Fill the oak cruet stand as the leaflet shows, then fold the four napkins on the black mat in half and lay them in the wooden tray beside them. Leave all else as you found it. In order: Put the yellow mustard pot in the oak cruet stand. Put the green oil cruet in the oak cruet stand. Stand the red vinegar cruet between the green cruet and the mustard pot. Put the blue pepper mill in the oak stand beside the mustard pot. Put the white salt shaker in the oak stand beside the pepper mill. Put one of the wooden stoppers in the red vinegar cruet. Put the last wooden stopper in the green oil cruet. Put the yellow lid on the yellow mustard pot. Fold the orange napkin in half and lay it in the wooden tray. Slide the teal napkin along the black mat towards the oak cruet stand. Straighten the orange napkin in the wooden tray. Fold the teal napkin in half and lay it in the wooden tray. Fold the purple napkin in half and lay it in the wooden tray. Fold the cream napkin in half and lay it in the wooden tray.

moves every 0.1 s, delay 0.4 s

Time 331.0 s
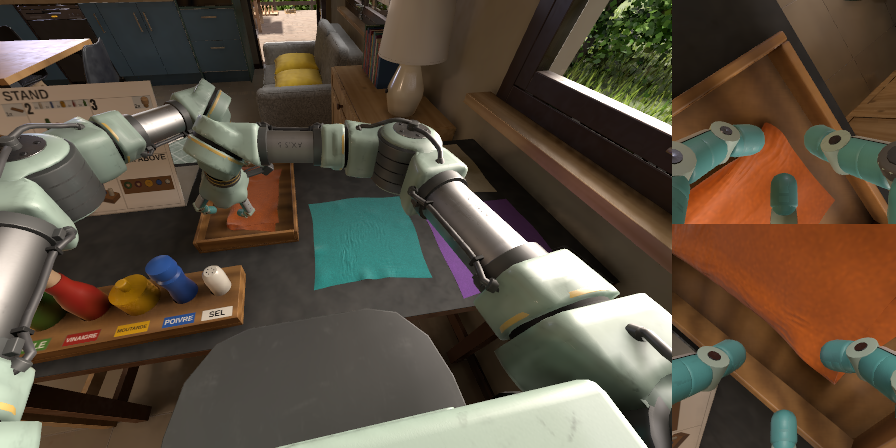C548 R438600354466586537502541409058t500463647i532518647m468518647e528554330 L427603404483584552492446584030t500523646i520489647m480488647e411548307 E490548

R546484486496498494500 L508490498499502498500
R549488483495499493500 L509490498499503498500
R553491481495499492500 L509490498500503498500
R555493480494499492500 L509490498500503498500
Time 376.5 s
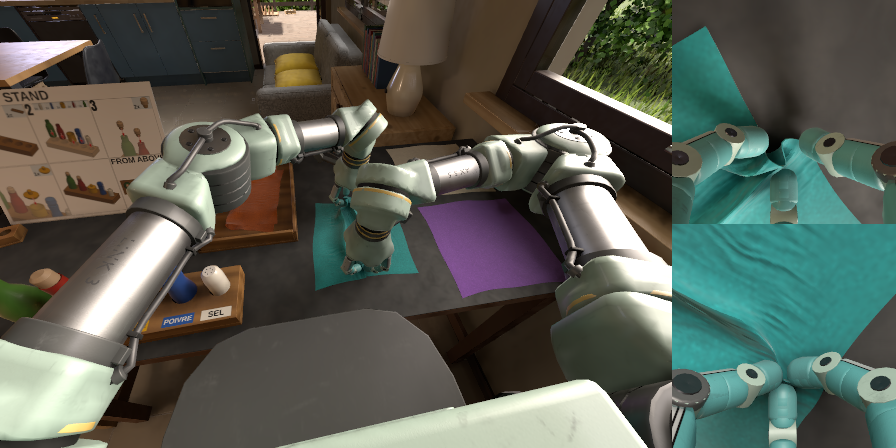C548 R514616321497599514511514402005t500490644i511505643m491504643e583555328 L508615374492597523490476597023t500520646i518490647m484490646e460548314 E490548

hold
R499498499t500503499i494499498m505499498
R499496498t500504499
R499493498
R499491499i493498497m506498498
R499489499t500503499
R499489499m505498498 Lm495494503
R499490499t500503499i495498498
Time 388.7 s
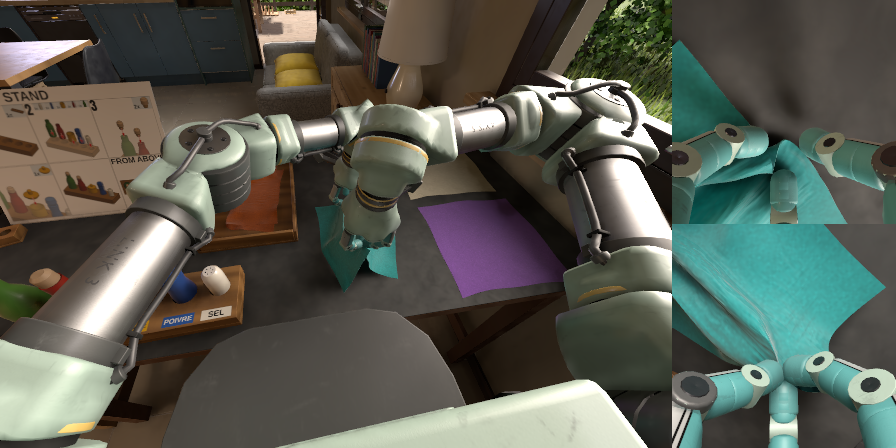C548 R512594322495598521511521403001t500491645i510502645m494503644e582539328 L507615374492597523490476597024t500520646i518490647m483490646e460548314 E490548

R499488499 L500501498m494496503
R499491499
Lm494497503
Lm493498503
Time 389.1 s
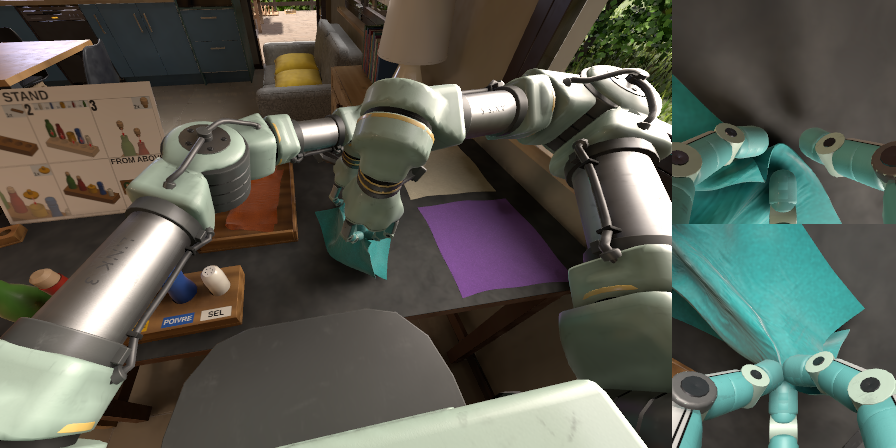C548 R512589322495598520511521403001t500491645i510502645m494503644e583536327 L508614374492597523490476597024t500520646i518490647m483489646e460548314 E490548

hold
Lm493499503
hold
hold
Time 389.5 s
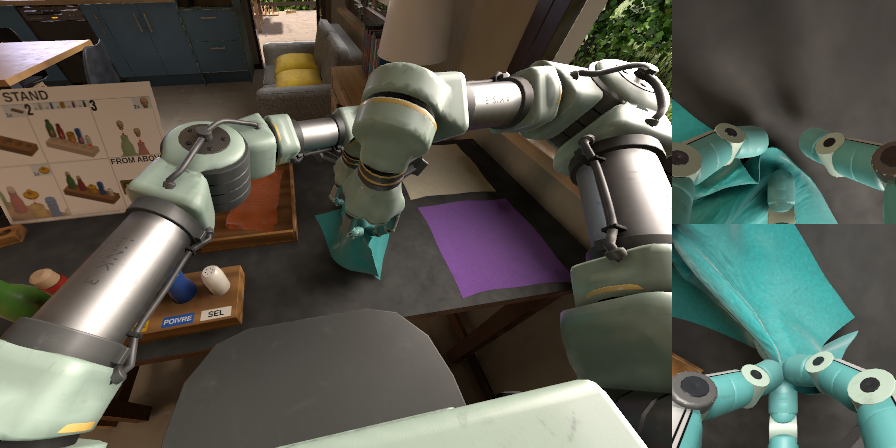C548 R512587323495598520511521403001t500491645i510502645m494503644e583535327 L508614374492597523490476597024t500520646i518490647m483488647e460548314 E490548

Lm493499503
Lm493500503
hold
R499499497 L500500499
R499502497 L500497499
R499505497 L500493499m492500502
R500509496 L500488499m493501502
R500512496 L499484499m495502501
R500514496t500508496 L499481498m502501499
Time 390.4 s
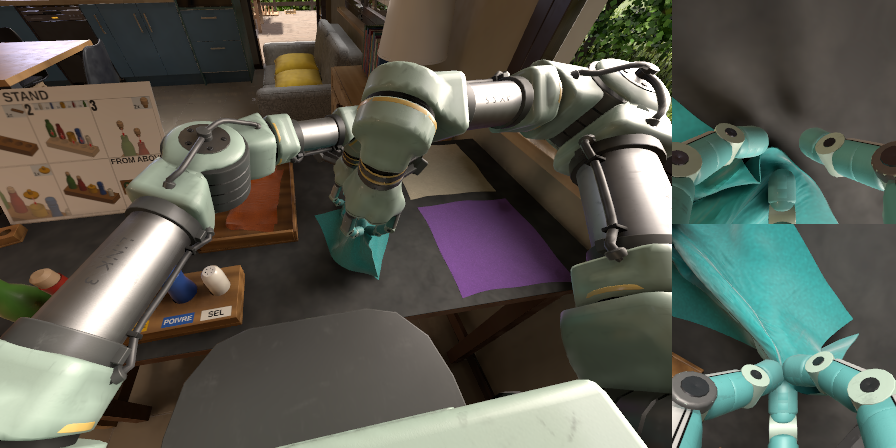C548 R512587323495598520511521403001t500491645i510502645m494503644e583535327 L508614374492597523490477597024t500520646i518490647m483489647e460548314 E490548

R499513497 L499482498m506500498
R499511497 L499484498
R499507498 L499488499
hold
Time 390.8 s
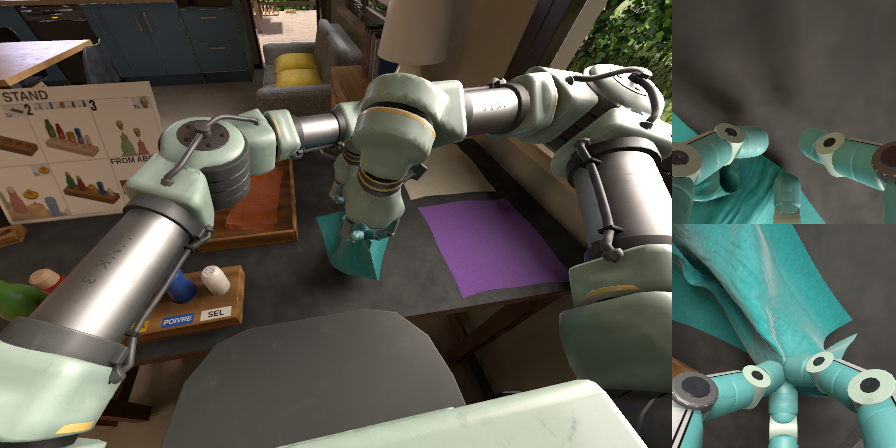C548 R513590322495598520511520403000t500492645i510502645m494503644e583538327 L508611374492597523490476597028t500520646i518490647m476490649e460545313 E490548

hold
hold
hold
hold
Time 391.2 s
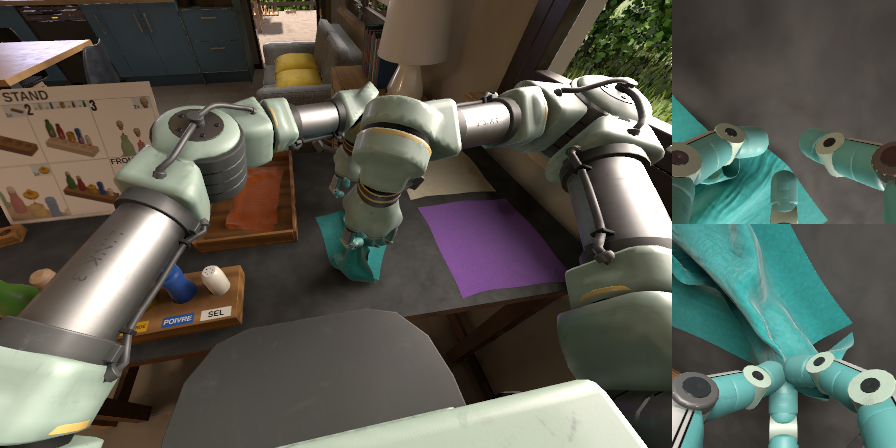C548 R513594321495598520511520403000t500493645i510503645m494503644e582540328 L508607374492597523490476597025t500520646i518490647m482489647e460542313 E490548

R500500498 L499498497t500507501i506496500m495497500
R500502497t500507496i487496493m508496495 L499498496t500516501i513492500m487493500
R500504496i488496494m508496496 L499497495500500499500m487493499
R500506495t500506497m507496496 L499497494i509495500
R499507494499500499500 L498497494500500498500
R499508494 L498497493
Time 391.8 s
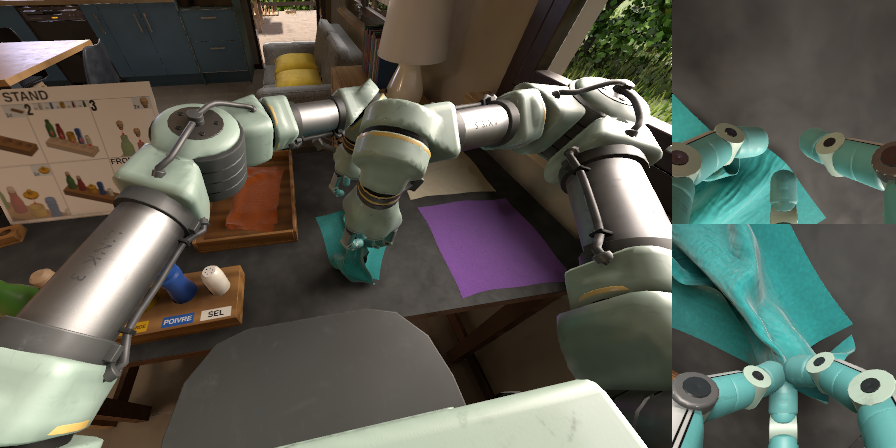C548 R513594321495598520511520403000t500493645i510503645m494503644e583540328 L508606374492597523490476597030t500523647i520489647m480488647e460542313 E490548

R500508494m507497496 L498497493501500498500
R500508494499500500500 L498497493501500498500
R500507494 L499497493
R500507494499500500500 L498496493500500498500
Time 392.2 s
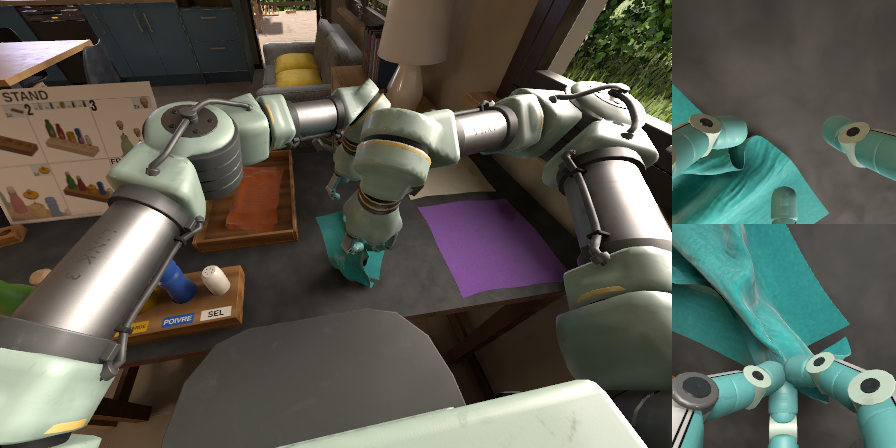C548 R513597320495598519511520403000t500493645i510503646m494503644e582542328 L508606372493597523490476597055t500535647i531482647m469482646e457542313 E490548

R500507494499500500500 L499497493500500498500
R500508494 L498497493500500498500
R500507495499500500500i489496494 L499497494
R500505496 L498497495
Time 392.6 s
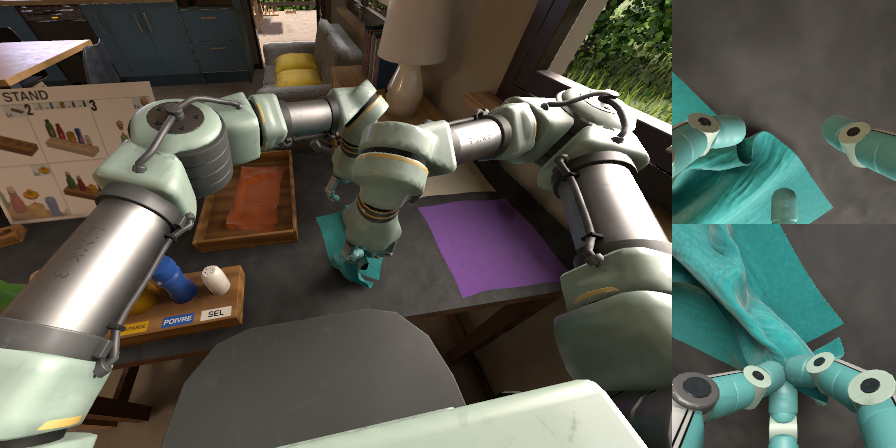C548 R513600318495598518511519402000t500493645i510503646m494503644e582544328 L507605371495597524490476596055t500536647i531482647m469482646e454541314 E490548

R500502497 L499498496500500499500
hold
hold
hold
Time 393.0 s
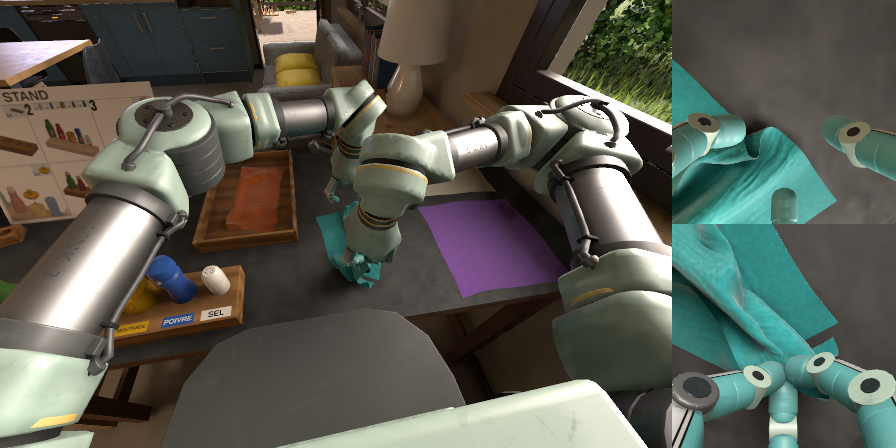C548 R513602317495598517511518402000t500493645i510503646m494503644e582546329 L507605369497597524489476596055t500536647i531482647m469482646e452540314 E490548

L499500496500499500500t500496500i496502500m503502501
L500501493500498501500t500496499i496502499m503502500
L500503489500497502500t500492498i491505497m508504498
L501504486500496503500t500498499i498501499m502501499
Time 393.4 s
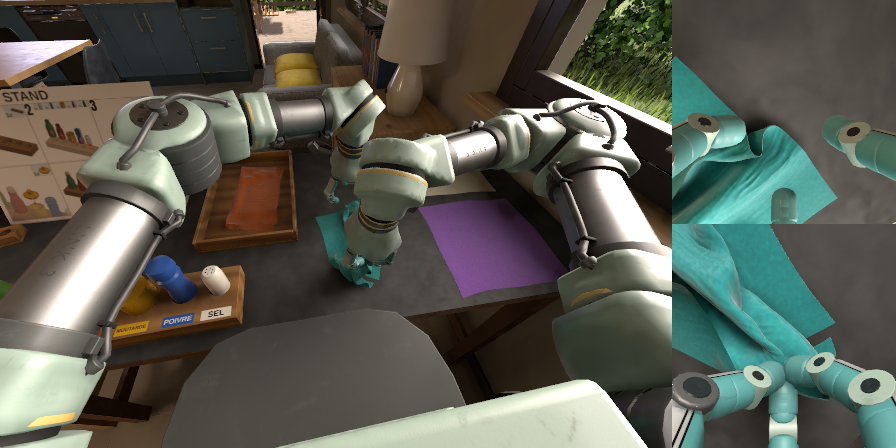C548 R513603317495598517511517402000t500493645i510503646m494503644e582546329 L507605369497597524489476596055t500536647i531482647m469482646e451541314 E490548

L500506486500497503500i501500500m501500500
L500508489500497503500t500502501
R499499499 L500511493i502499501
L500512496
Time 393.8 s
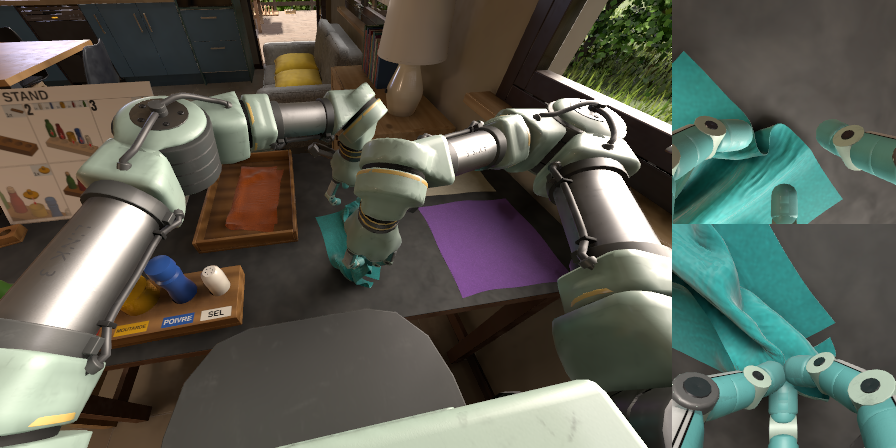C548 R513603317495598517511517402000t500493645i510503646m494503644e582546329 L507606366495597524487476596042t500529646i525486645m474485645e451540314 E490548

L499513498
L499512498
L499510498
L499508499
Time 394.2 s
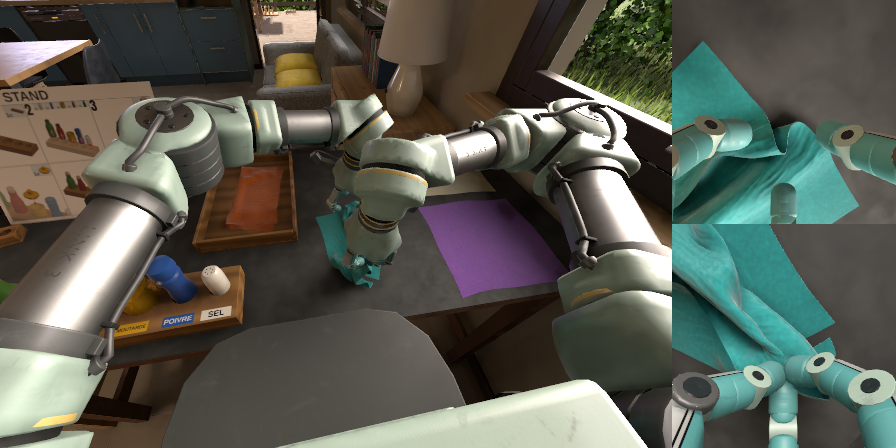C548 R513603317495598517511517402000t500493645i510503646m494503644e582546329 L508609364492597523485476596047t500531647i528484646m473484646e452542314 E490548

L499505499
L499503499
hold
hold
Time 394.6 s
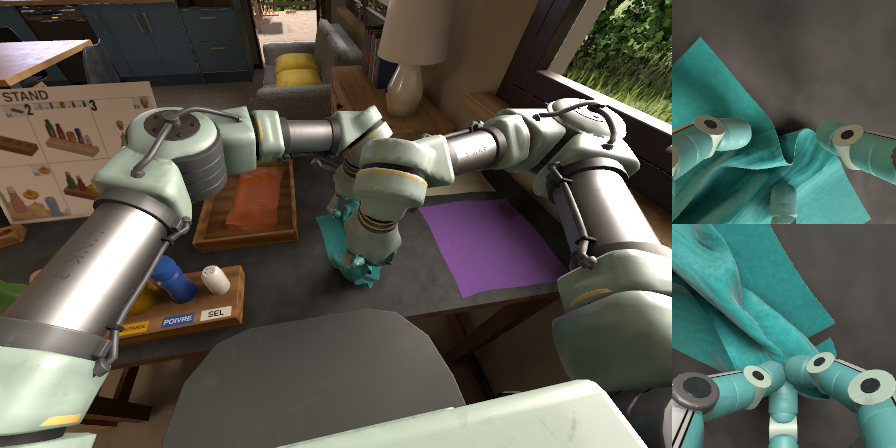C548 R513603317495598517511517402000t500493645i510503646m494503644e582546329 L508613363492597523485476596047t500531647i528484646m473484646e452544314 E490548

L498500498t500496500i497502500m503502500
Lt500488500i490505500m509505500
L497500498i490505500
L497500498t500495500i494503500m509505500
L497500497t500497500i496503500m504502500
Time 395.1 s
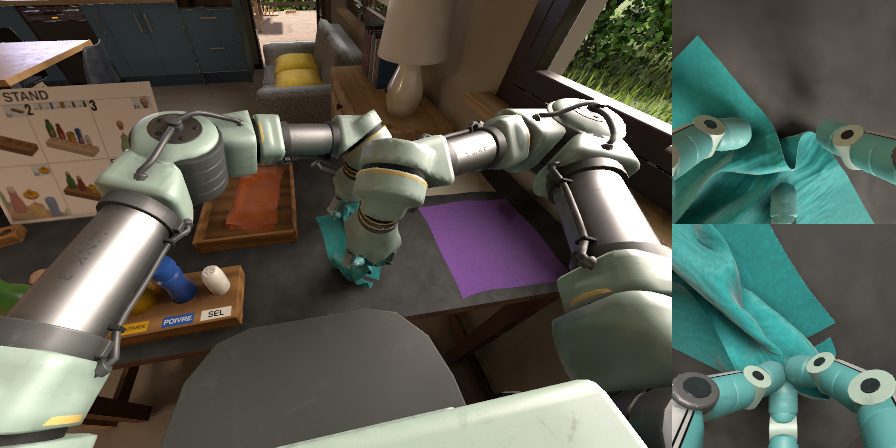C548 R513603317495598517511517402000t500493645i510503646m494503644e582546329 L508614364492597523485476596047t500531647i528484646m473484646e452545314 E490548

L497500497500500501500i499501500m501500500
L497500497t500495498i495503498m504502498
L496500497t500493498i493504497m507503498
L497500497m507503498
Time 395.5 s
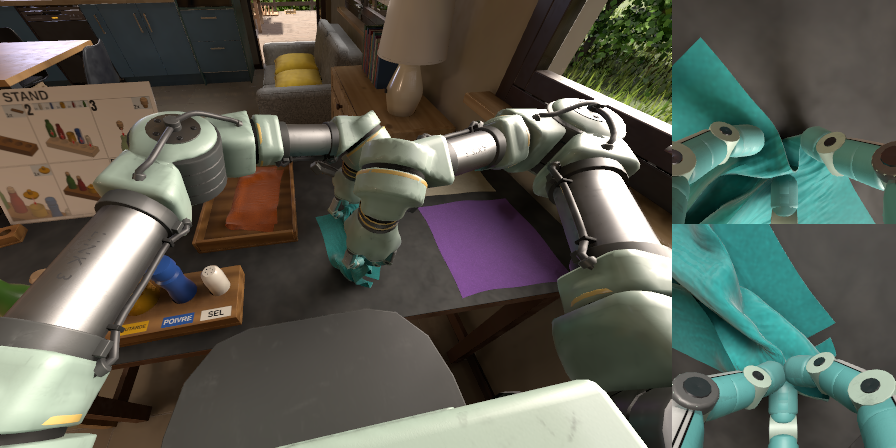C548 R513603317495598517511517402000t500493645i510503646m494503644e582546329 L507615363492597523485476596027t500521647i519489646m481489646e452545314 E490548

L497500497
L497499497
L497499497i500500501m500499500
L497499497500500501500t500500501i501499501
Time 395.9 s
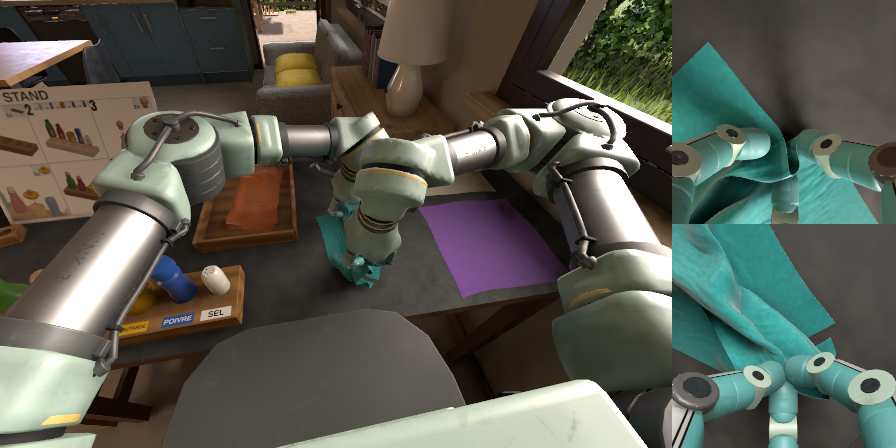C548 R513603317495598517511517402000t500493645i510503646m494503644e582546329 L506615363491597523485476596016t500516645i514492645m485492645e451545315 E490548

L497500497t500501501m498499501
Li502499501m499499501
hold
Lm499498501
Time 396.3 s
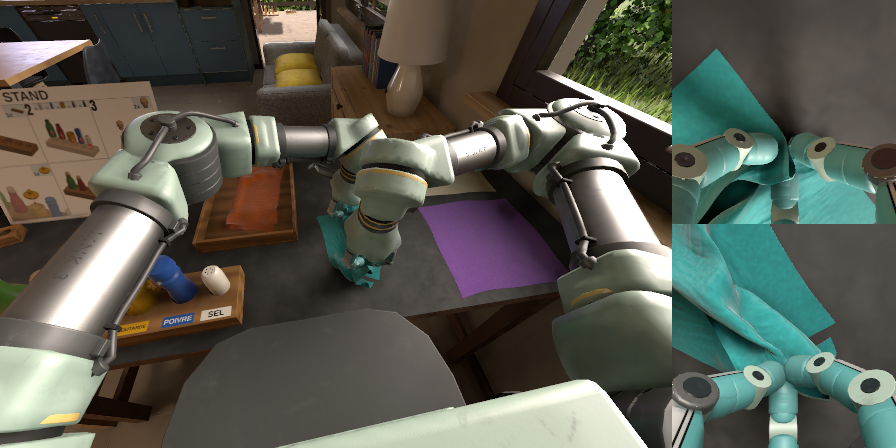C548 R513603317495598517511517402000t500493645i510503646m494503644e582546329 L506615362491597523485476596012t500514645i512493644m487493644e450545314 E490548

hold
hold
hold
L499499498t500499500i499500500m500498501
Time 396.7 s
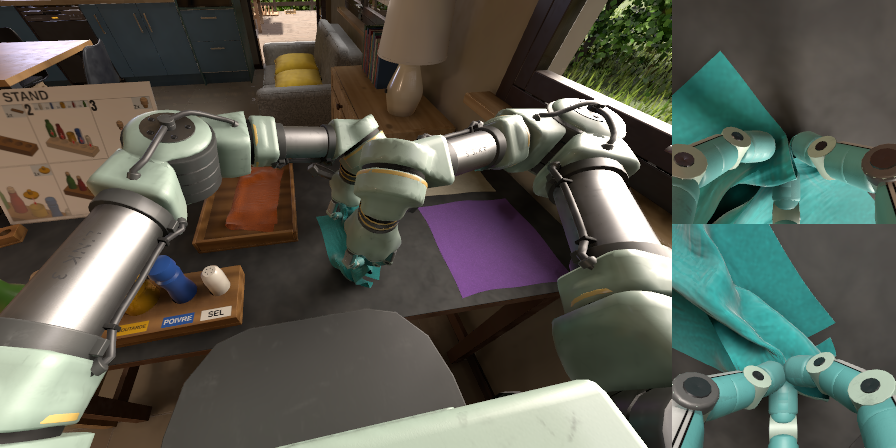C548 R513603317495598517511517402000t500493645i510503646m494503644e582546329 L505615362490597523485476596015t500515646i514492645m486494645e450545315 E490548

L498499498500500499500t500496498i495503498m504501499
L497499497t500494497i492504496m507502497
Lt500494497m508502497
L497499497500500499500
L497498497500500498500i496503498
L497498497m505502498
L496498497
L497499497501500499500i495503498
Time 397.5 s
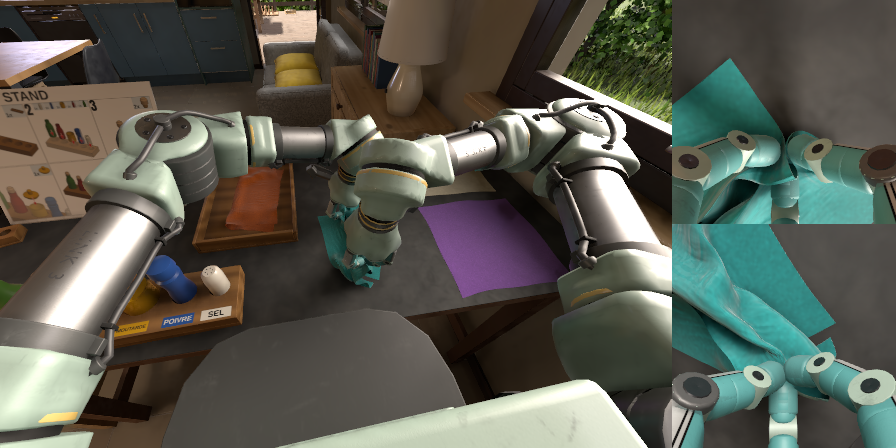C548 R513603317495598517511517402000t500493645i510503646m494503644e582546329 L505615361491597523485476596008t500511644i510494644m489494644e449545315 E490548

L497499498501500499500
hold
L498499498500500499500t500496499
hold
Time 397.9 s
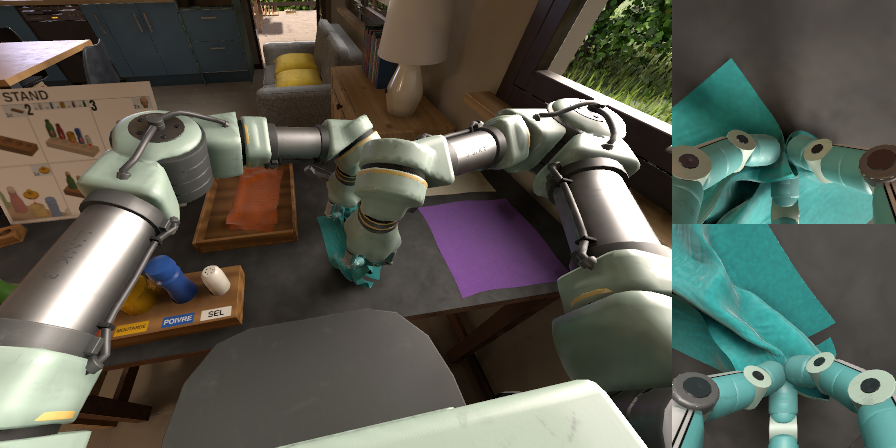C548 R513603317495598517511517402000t500493645i510503646m494503644e582546329 L504615361493597523485476596007t500511644i510494644m489495644e447545315 E490548

hold
Lt500495498m506502498
Li494504497
hold
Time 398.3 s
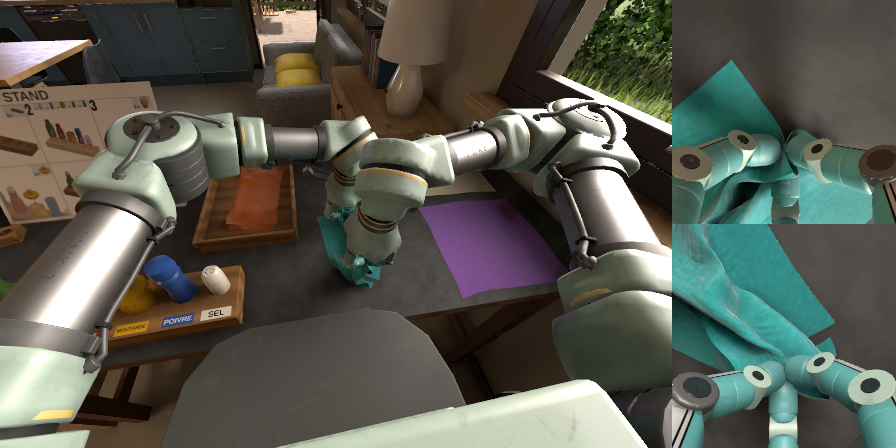C548 R513603317495598517511517402000t500493645i510503646m494503644e582546329 L503615361494597524484476596007t500511645i510494644m489495644e446545315 E490548

L499499499t500494497i492505496m508503496
Lt500492496i491506495m510504495
L499498499i490506495
hold
Lm510504495
L500498499t500492496i490506494
hold
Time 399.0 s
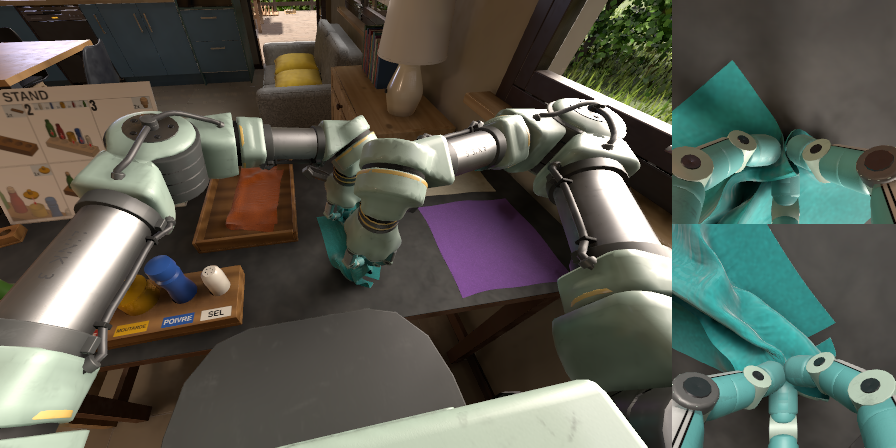C548 R513603317495598517511517402000t500493645i510503646m494503644e582546329 L503615360494597523484476596006t500510645i510494644m490495644e445545315 E490548

hold
L499498499
hold
L499498499
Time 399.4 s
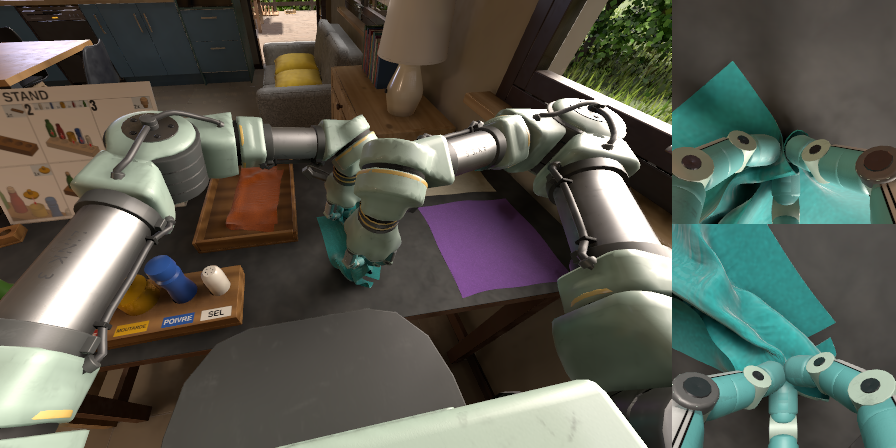C548 R513603317495598517511517402000t500493645i510503646m494503644e582546329 L503615360494597523484476596006t500510645i510494645m490495644e446545315 E490548

Li490507494
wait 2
L499496500
L499494500
L499491500
L500488500
L499486500
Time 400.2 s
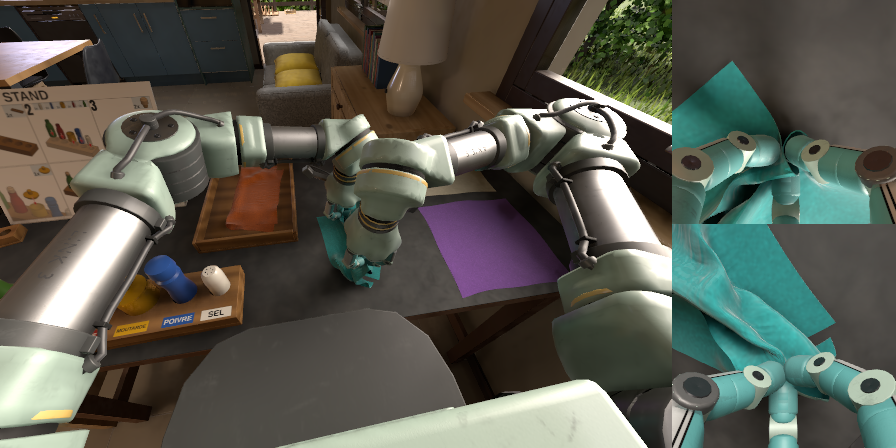C548 R513603317495598517511517402000t500493645i510503646m494503644e582546329 L503615361494597523484476596006t500510645i509494645m490496644e446545315 E490548

L499486501
L499486501
L499486501
L499487501
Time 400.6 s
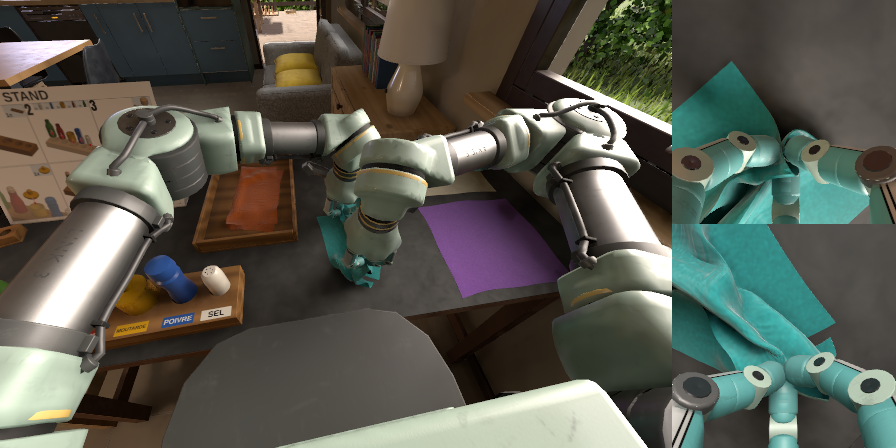C548 R513603317495598517511517402000t500493645i510503646m494503644e582546329 L503612361494597523484476596006t500510645i509494645m490496644e446543314 E490548

L499490500
hold
hold
hold
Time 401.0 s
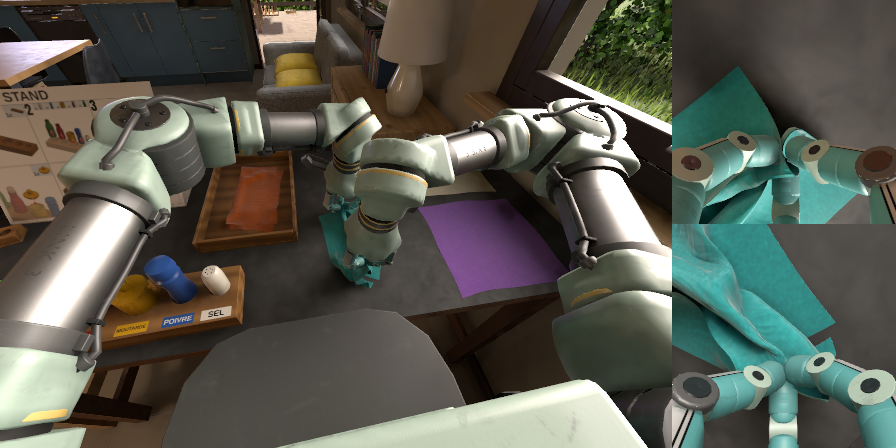C548 R513603317495598517511517402000t500493645i510503646m494503644e582546329 L503608362494597523484476596006t500510645i509494645m490496644e446540314 E490548

hold
hold
hold
hold
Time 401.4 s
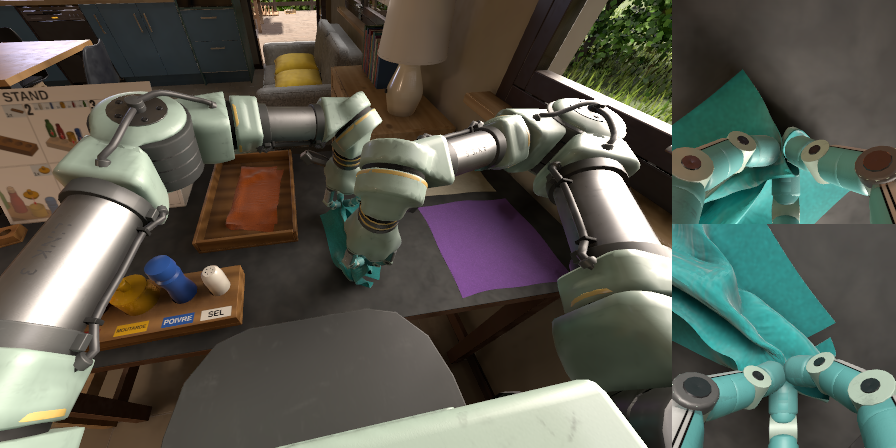C548 R513603317495598517511517402000t500493645i510503646m494503644e582546329 L503606362494597523484476596006t500510645i509493645m490496644e446539314 E490548

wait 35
L499498499
R499497499 L499496499
R499495499 L499494500
R498490500500499499500 L498489502501500499500
R497486500 L498485504502500499500
R497482501501498500500 L497481505502500498500
R496479501501498500500 L497478506502500498500
R496477502501498500500 L496476506502500498500
R496477502501498499500 L496475507503500498500
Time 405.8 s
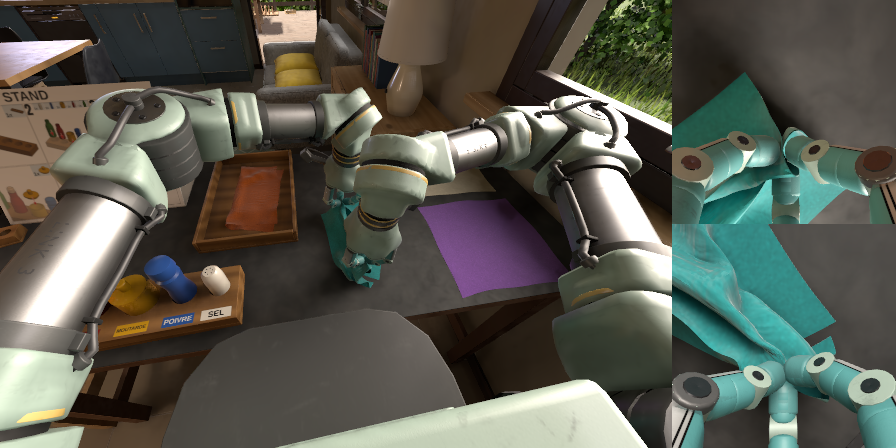C548 R513601317496598517511517402000t500493645i510503646m494503644e581545329 L503604363494597524484475596006t500510645i509493645m490496644e446538314 E490548

R496477503501498499500 L496475507503500498500
R495476503501498500500 L496476507503500498500
R494476505501498500500 L495476507503500498500
R493475506 L495475508503500498500
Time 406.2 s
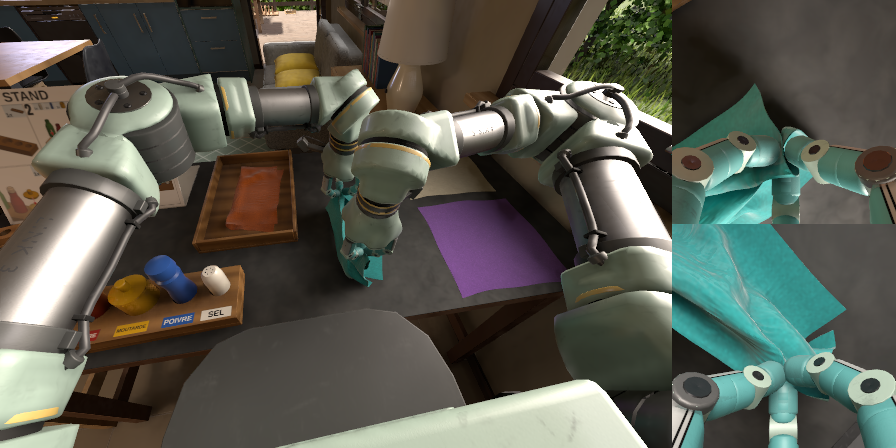C548 R512594318495598518514518403000t500493645i510503646m494503644e581540328 L502597365496596526484473595006t500510645i509493645m490495644e444534313 E490548

R491475508502499501500 L493474509504500498500
R490475509 L492473510505500497500
R489476510502500501500 L490473511505500497500
R488477511502500501500 L489473511505500497500
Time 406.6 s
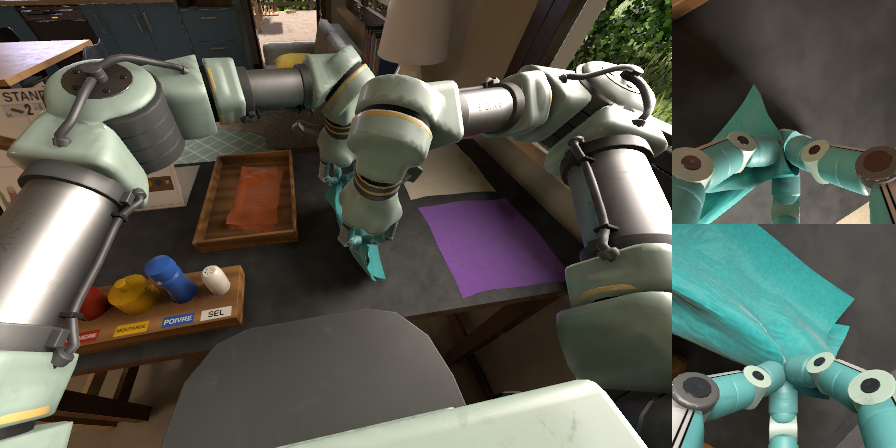C548 R511587320495598519516519403000t500493645i510503646m494503644e580535328 L501590368498596529483471594006t500510645i509494645m490496644e443530312 E490548

R487480514502500502500 L488475513505499497500
R485483517503500502500 L488477514506499497500
R483488521503500502500 L485482518506499497500
R482492524503500502500 L483487522506500498500
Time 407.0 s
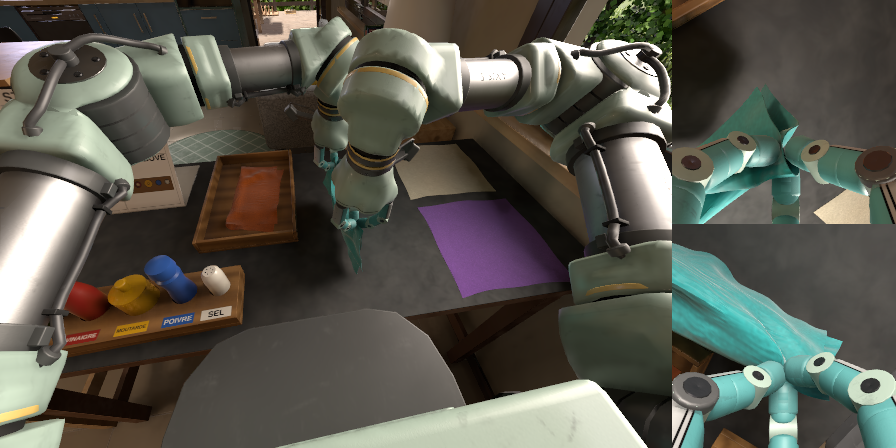C548 R507580323494598520516521404000t500493645i510503646m494503644e578529327 L499582372501594534482467593006t500510645i509494645m490496644e440527311 E490548

R481495525503500502500 L480492525506500498500
R480496526503500502500 L480495527506499498500
R479497526503500502500 L479496528507499498500
R480497527503500502500 L479496528507499498500
